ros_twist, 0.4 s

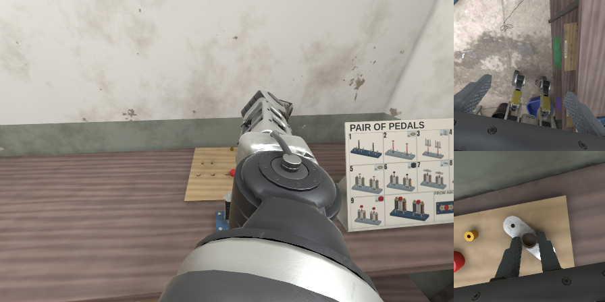R 57 -833 27, 8 -20 -98, -94 -35 0, 25. L 452 108 357, 0 0 -100, 0 -100 0, 110. Base. Head -74 32. Camera 64 -87 457, 23 -82 -52, -96 -27 0

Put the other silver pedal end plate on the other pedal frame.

right_twist: {linear: {x: -0.014, y: 0.079, z: 0.104}, angular: {x: 0.00, y: 0.00, z: -0.52}}
right_gripper: {position: 0.017}
left_twist: {linear: {x: 0.000, y: 0.000, z: 0.000}, angular: {x: 0.00, y: 0.00, z: 0.00}}
left_gripper: {position: 0.110}
cmd_vel: {linear: {x: 0.000, y: 0.000}, angular: {z: 0.000}}
head: {pan: 0.00, tilt: 0.00}
